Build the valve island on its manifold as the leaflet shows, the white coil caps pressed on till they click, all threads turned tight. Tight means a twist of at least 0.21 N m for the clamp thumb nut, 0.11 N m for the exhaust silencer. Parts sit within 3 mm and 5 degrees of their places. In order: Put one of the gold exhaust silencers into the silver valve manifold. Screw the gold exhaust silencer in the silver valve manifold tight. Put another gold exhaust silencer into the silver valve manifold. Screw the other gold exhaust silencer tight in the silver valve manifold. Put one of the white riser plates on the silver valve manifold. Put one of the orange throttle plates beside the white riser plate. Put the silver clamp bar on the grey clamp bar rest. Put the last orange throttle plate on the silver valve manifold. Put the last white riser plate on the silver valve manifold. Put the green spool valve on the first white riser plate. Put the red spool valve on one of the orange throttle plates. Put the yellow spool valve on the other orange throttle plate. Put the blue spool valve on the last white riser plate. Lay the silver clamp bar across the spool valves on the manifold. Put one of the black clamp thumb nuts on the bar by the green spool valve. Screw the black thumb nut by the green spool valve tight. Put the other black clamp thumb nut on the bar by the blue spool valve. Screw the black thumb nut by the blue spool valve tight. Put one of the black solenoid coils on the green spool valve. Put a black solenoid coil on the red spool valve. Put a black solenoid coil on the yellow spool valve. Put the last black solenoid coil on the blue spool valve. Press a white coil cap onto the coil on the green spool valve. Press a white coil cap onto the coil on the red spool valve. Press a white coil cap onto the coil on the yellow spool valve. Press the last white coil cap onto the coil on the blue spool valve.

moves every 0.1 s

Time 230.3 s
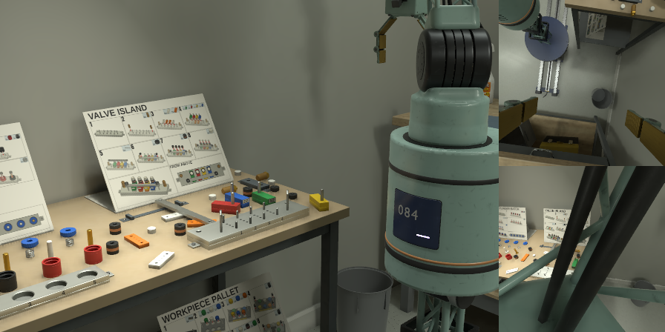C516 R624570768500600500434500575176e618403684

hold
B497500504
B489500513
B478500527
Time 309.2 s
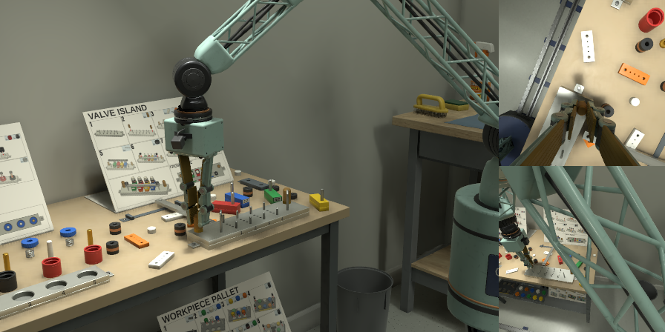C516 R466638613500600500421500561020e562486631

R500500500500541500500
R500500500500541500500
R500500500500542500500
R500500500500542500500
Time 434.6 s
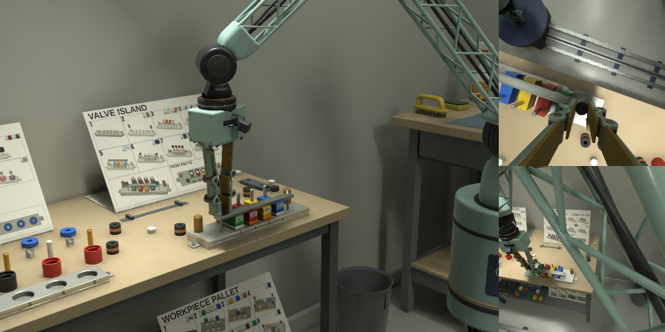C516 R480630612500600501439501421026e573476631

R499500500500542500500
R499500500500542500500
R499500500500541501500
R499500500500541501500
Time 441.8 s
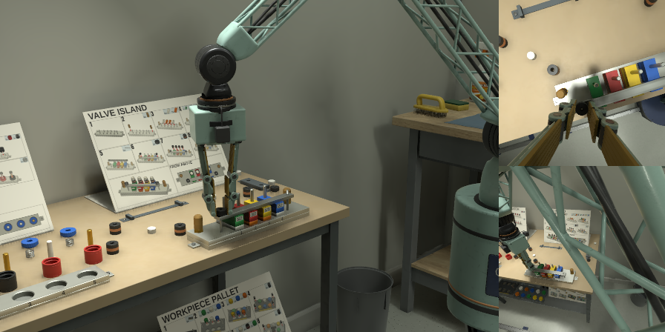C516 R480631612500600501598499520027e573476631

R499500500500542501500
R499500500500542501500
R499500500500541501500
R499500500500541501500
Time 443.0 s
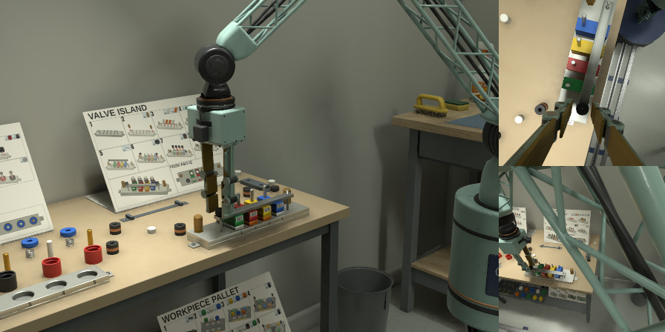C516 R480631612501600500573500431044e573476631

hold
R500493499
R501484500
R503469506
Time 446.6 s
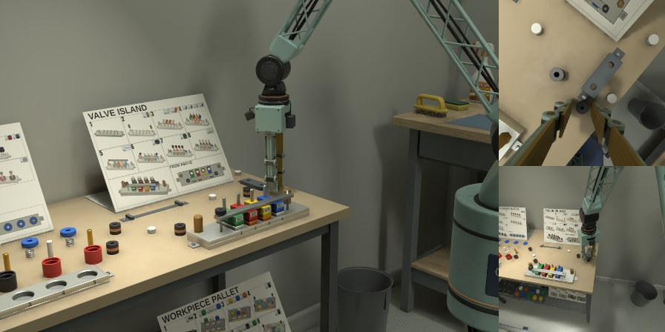C516 R516647705500600500532500595044e585469682

hold
hold
hold
R500500500501500500460
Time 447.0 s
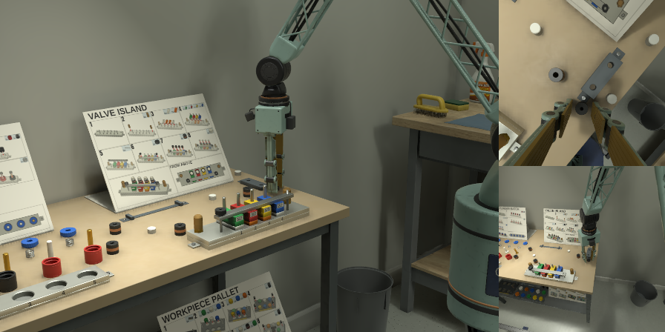C516 R516647705500600500532500595044e585469682

R500500500501500500460
R500500499500500500460
R500500500500500500461
hold
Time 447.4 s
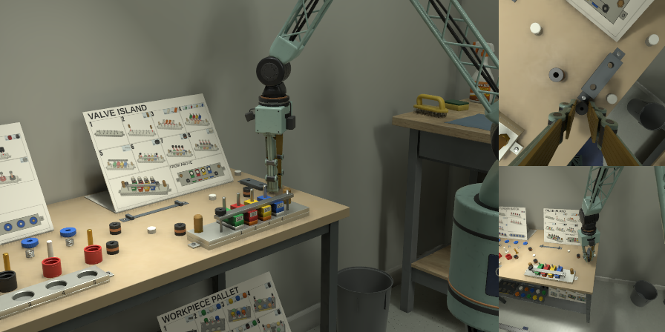C516 R516647705500600501532499595026e585469682

hold
hold
R500497498
R501491496500498500500
R501487491500488500500
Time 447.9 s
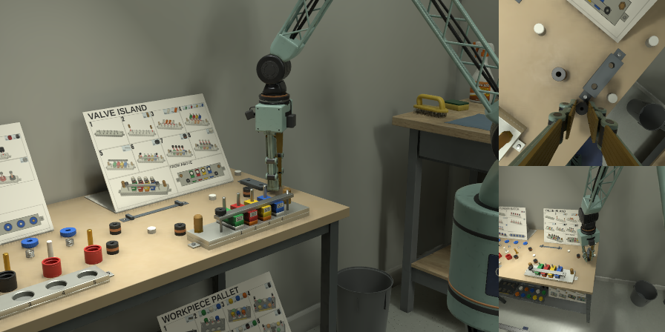C516 R516646704500600501531499595026e586468681

R502488485500474500500
R502490480500465499500
R502489476500461499500
R502488475499460499500
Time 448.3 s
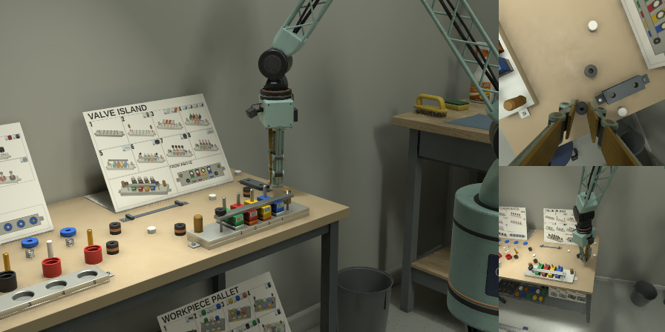C516 R517640695500600502478498597026e589465675

R503487474499459499500
R503488474499460499500
R503488474499460500500
R503488475499459500500
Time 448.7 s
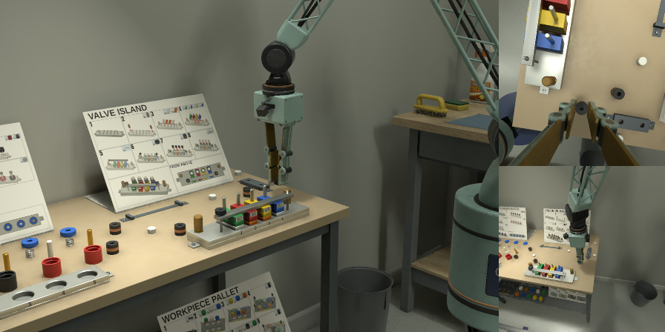C516 R518635684499600502426498567026e594461668

R503488474498459499500
R503488474499460499500
R503488475499460499500
R503488475499460499500
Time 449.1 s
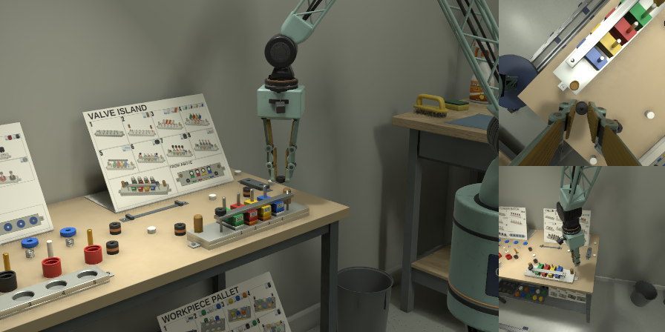C516 R520630673499600502401499514026e599458663

R502488475499459499500
R502488474499459499500
R503488474499460499500
R503488474499460499500
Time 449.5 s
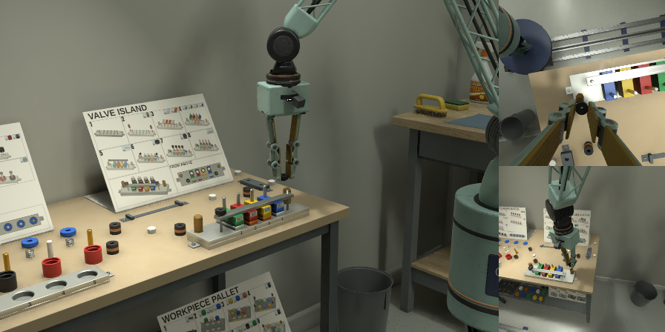C516 R521625663500600502408500462026e603456657

R503488475499460499500
R502490477499459499500
R502492481499459499500
R502499482498466499500
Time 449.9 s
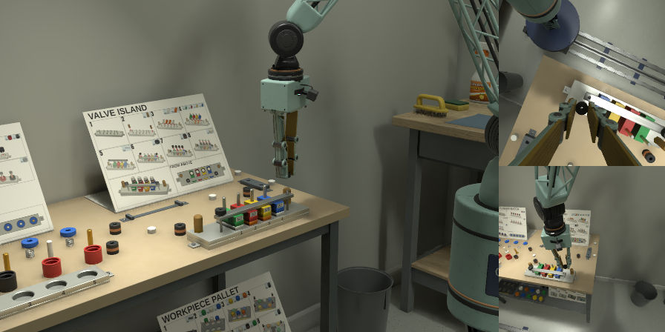C516 R522620653500600502452502412026e607454652

R502507483498476500500
R501513487499486500500
R501513493
R500510498
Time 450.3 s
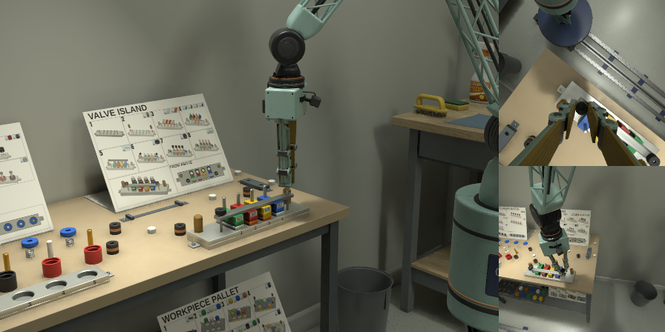C516 R523625648500600501468501405026e604455650

hold
hold
hold
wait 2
R501501500
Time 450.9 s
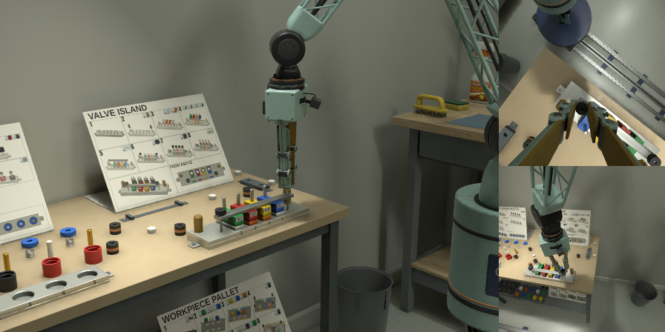C516 R522626648500600501467500405026e604455650

R501502500
R501503500
R501504500
R501505500
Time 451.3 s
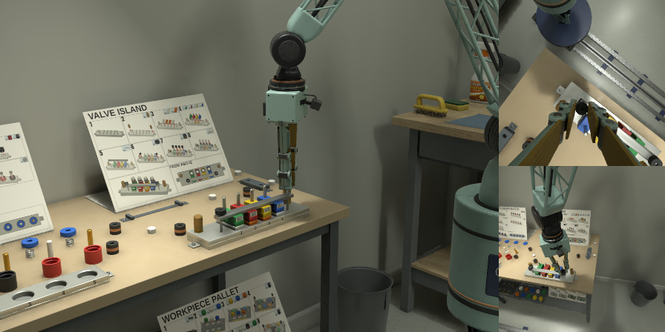C516 R523627648500600501467501405026e603456650

R500505500
R500505500
R500504500
R500503500
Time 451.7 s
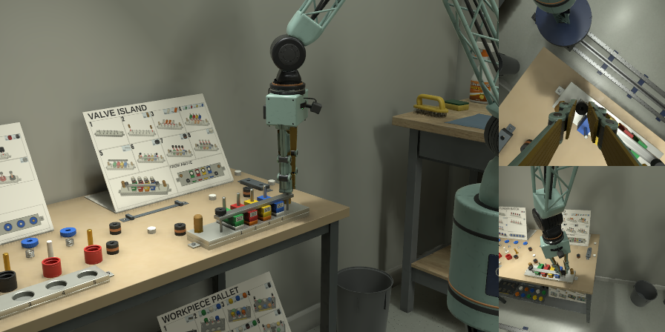C516 R523629648500600501467501405026e602456650

hold
hold
R500501500500517500500
R500501500499535500500
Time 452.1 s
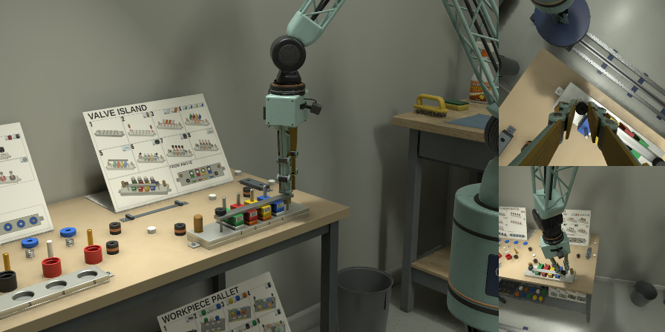C516 R523629648500600501459500409026e601456650

R500501500499542500500
R500501500500542500500
R500501500500542501500
R500501500500542501500
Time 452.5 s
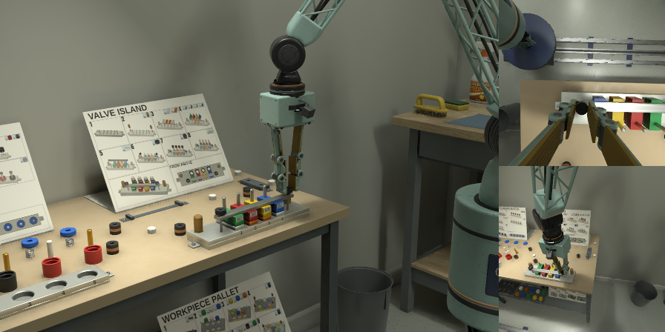C516 R523629648500600500418500443026e601456650

R500501500500542500500
R500501500500542500500
R500501500500542500500
R500501500500542500500
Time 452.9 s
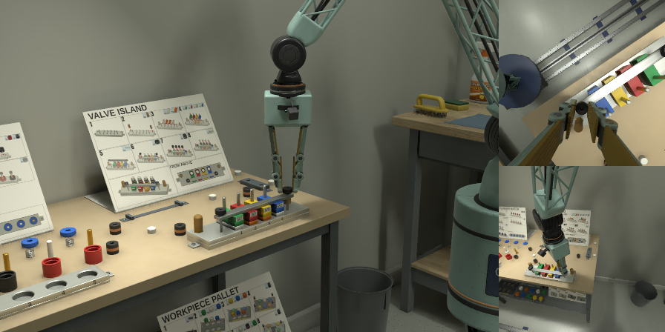C516 R523629648500600500400500510026e601457650

R500501500499542500500
R500501500499542500500
R500501500500542500500
R500501500500543500500
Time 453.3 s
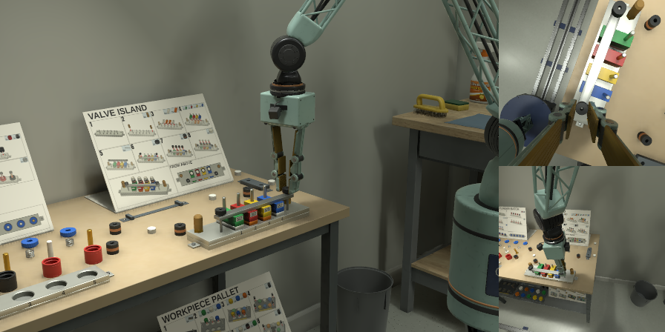C516 R523629648500600500425500566026e601457650

R501501500500543500500
R501501500500542500500
R500501500500541500500
R500501500500542500500
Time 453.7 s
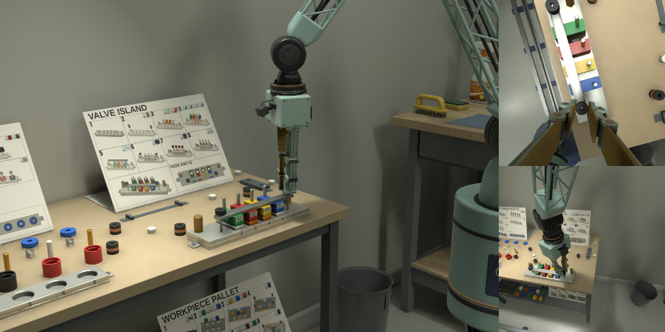C516 R523629648500600500478500598026e601456650

R500501500500542500500
R501501500499542500500
R501501500499542500500
R501501500499542500500
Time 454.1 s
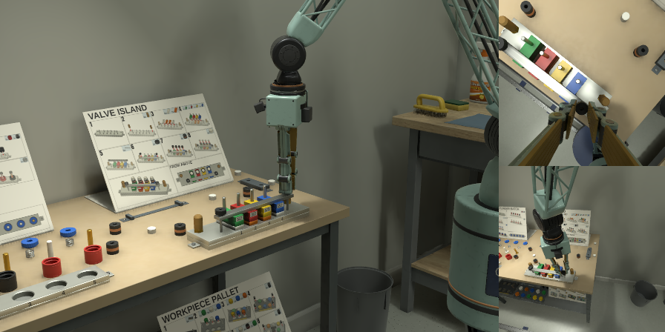C516 R523629648500600500539500592026e601456650

R500501500500542500500
R500501500500542500500
R500501500499542500500
R500501500499542500500
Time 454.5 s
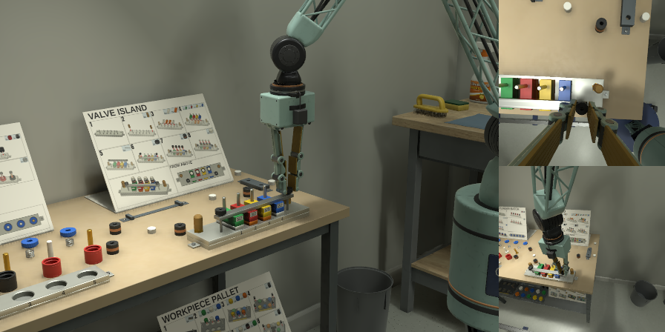C516 R523629648500600500581500558026e601457650

R500501500500542500500
R500501500500542500500
R500501500500542500500
R500501500499542500500
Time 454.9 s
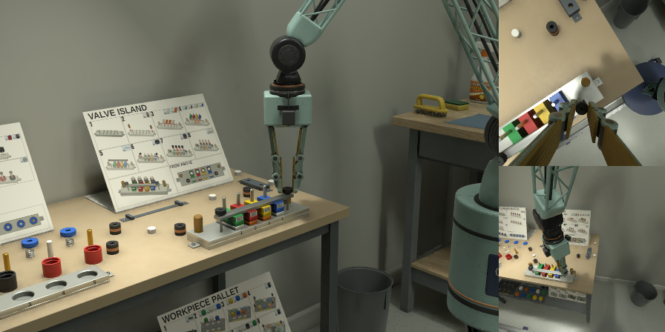C516 R523630648500600500600500500026e601457650

R500501500500543500500
R500501500500542500500
R500501500500542500500
R500501500500542501500
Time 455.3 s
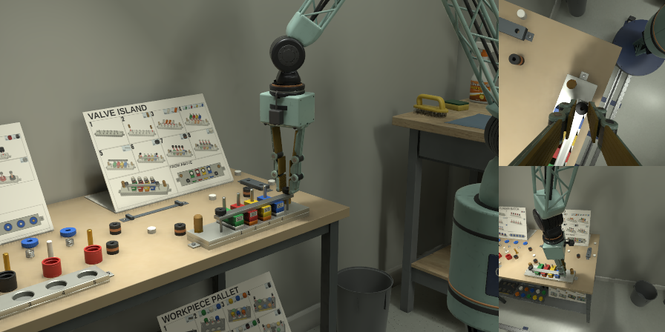C516 R523630648500600500581500441026e601457650

R500501500500542501500
R500501500500542500500
R500501500500531500500
R500501500500514500500
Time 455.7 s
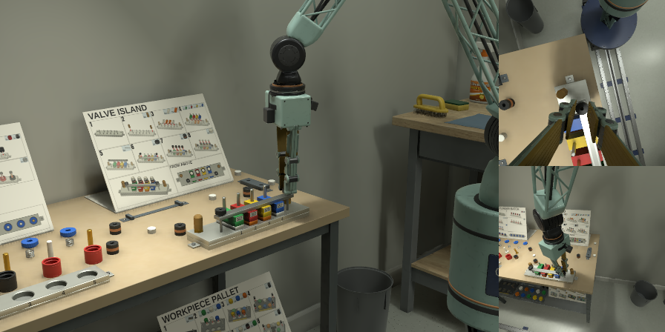C516 R523630648500600500529500404026e601457650

hold
hold
R500500500500500500500
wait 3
R500500500500500500511
hold
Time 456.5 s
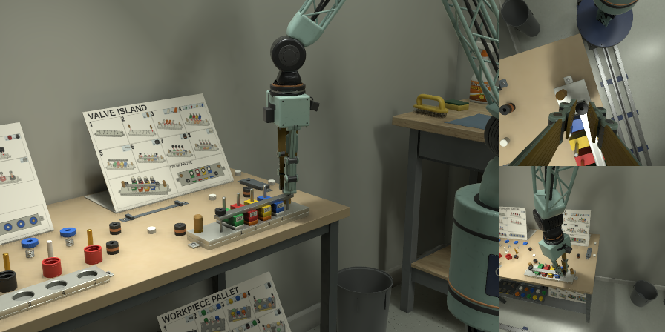C516 R523630648500600500526500403026e601457650

hold
hold
R500500500500498500500
R500500500500485500500
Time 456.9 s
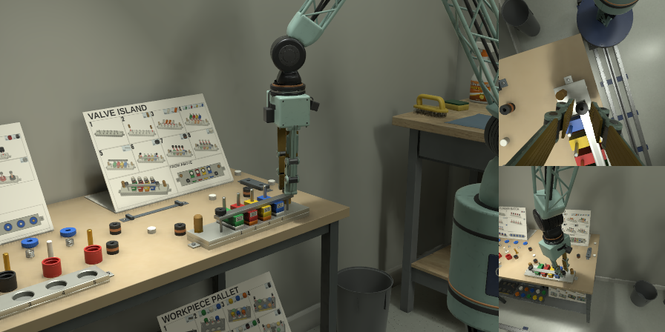C516 R523630648500600500527500404037e601457650

R500501500500469500500
R500501500500461500500
R500500500500459500500
R500500500500459500500
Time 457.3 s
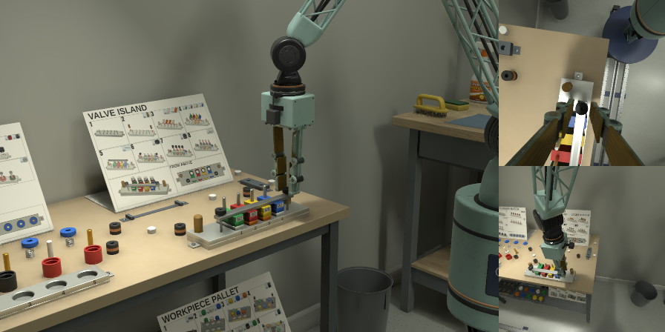C516 R523630648500600500571500430037e601457650

R500500500500459500500
R500500500500459500500
R500500500500458500500
R500500500500458500500
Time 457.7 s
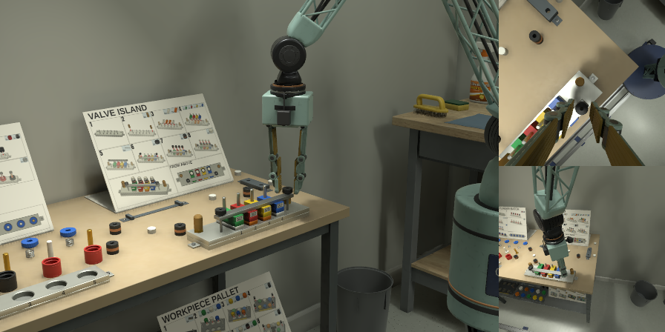C516 R523630648500600500599500484037e601457650

R500500500500459500500
R500500500500459500500
R499500500500459500500
R499500500501459500500
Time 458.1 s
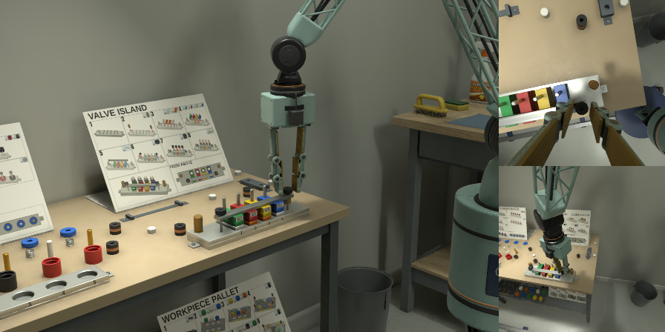C516 R523630648500600500593500536037e601457651

R500500500501459500500
R500500500500458500500
R500500500500458500500
R500500500500459500500
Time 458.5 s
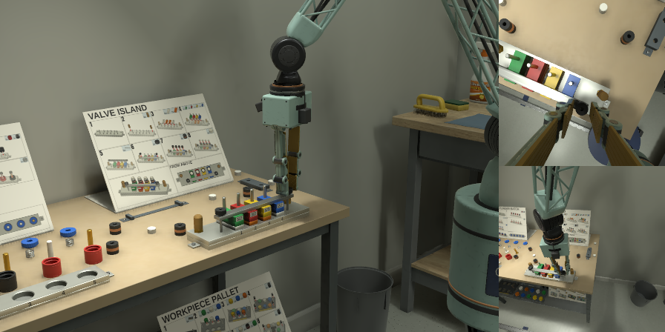C516 R523630648500600500548500588037e601457650

R500500500500459500500
R500500501500459500500
R500500500500459500500
R500500500501458500500
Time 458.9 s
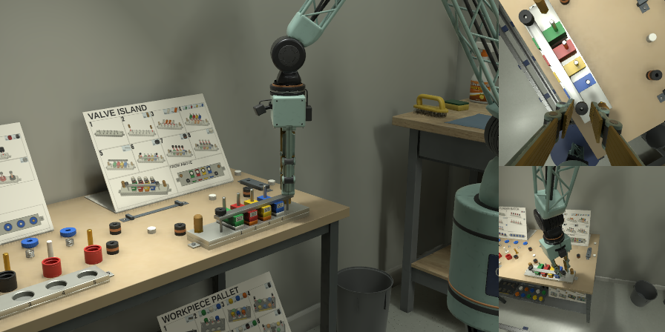C516 R523630648500600500489500599037e601457651

R500500500501458500500
R500500500500459500500
R500500500500459500500
R500500500500459500500
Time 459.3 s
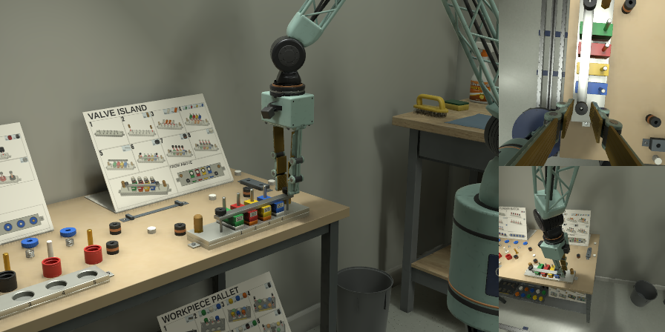C516 R523630648500600500433500575037e601457650

R500500500500459500500
R500500500500459500500
R500500500500458500500
R500500500500458500500
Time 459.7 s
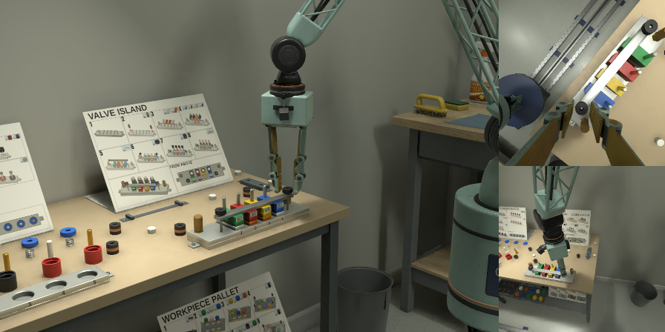C516 R523630648500600500403500522037e601457651

R500500500500459500500
R500500500501459500500
R500500500501458500500
R500500500500458500500
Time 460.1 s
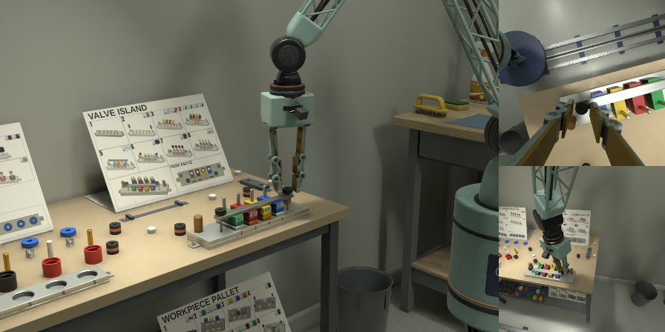C516 R523630648500600500408500462037e601457650

R500500500500459500500
R500500500500459500500
R500500500500459500500
R500500500500459500500
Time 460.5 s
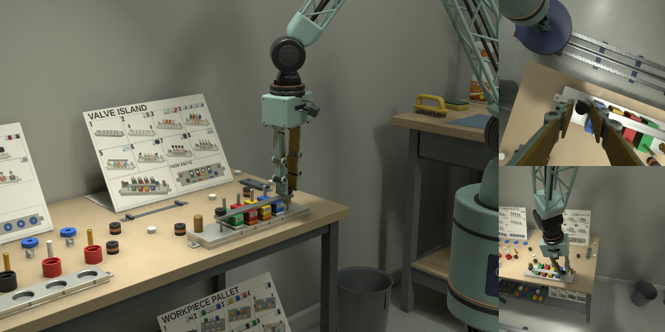C516 R523630648500600500447500415037e601457650

R500500500500461500500
R500500500500475500500
hold
hold
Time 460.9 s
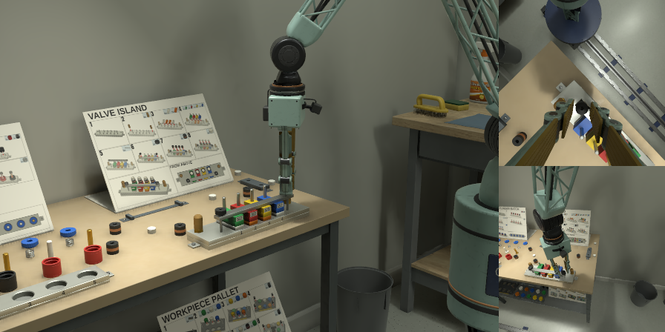C516 R523630648500600500482500402037e601457650

hold
R500500500500501500463
hold
R500500500500500500500
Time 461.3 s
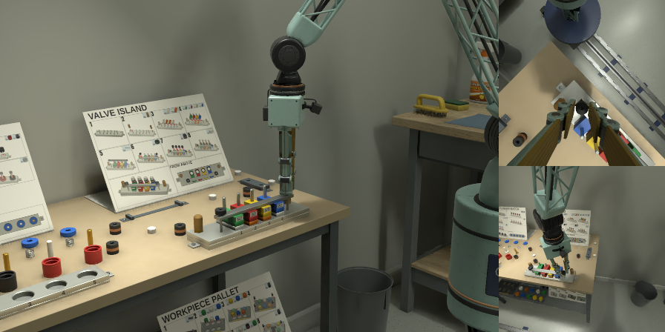C516 R523630648500600500480500402027e601457650

hold
hold
hold
R500500500500509500500
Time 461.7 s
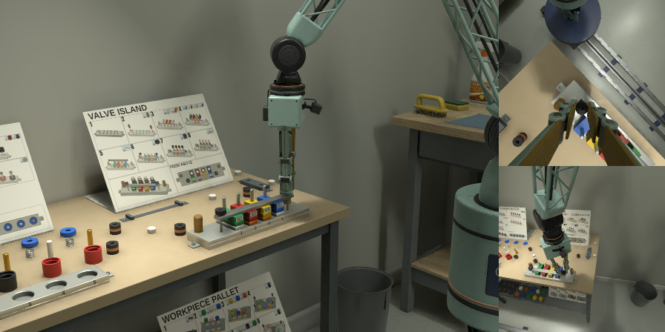C516 R523630648500600500480500402026e601457650

R500500500500526500500
R500500500500538500500
R500500500500542500500
R500500500500542500500
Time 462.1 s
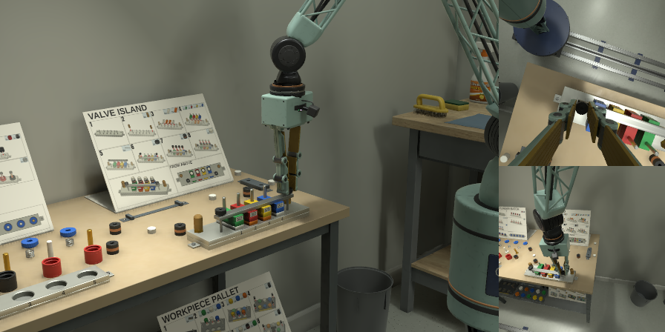C516 R523630648500600500431500427026e601457650

R500500500500542500500
R499500500500541500500
R499500500500541500500
R499500500500542500500
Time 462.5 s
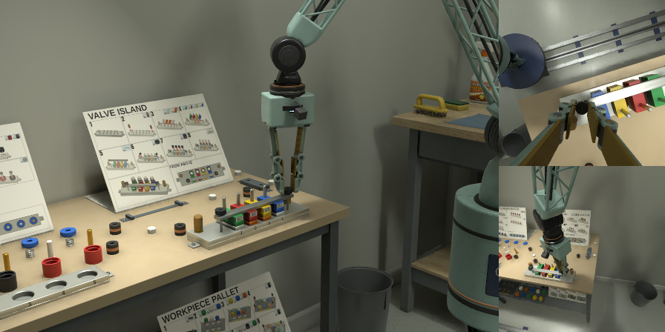C516 R523630648500600500402500480026e601457650

R499500500500542500500
R499500500500542500500
R499500499500542500500
R499500500500542500500
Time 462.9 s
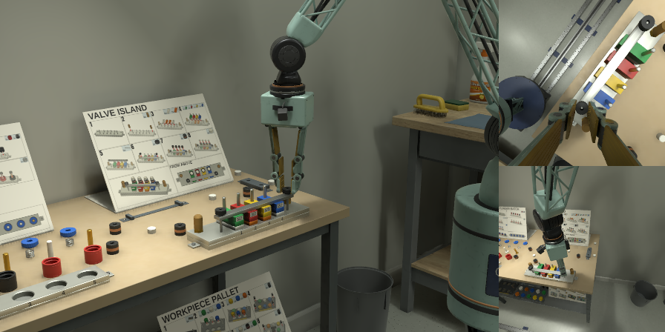C516 R523630648500600501409500542026e601457650

R499500500499541500500
R499500500499542501500
R499500500500542501500
R498501500500542500500
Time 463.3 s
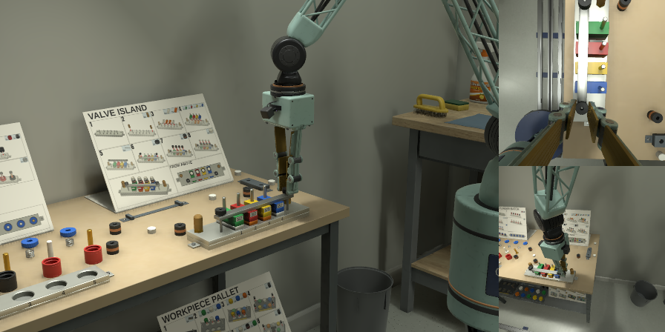C516 R523630648500600500444500583026e601457651

R498501500500542500500
R498501500500542500500
R498501500500542501500
R498501500500542501500
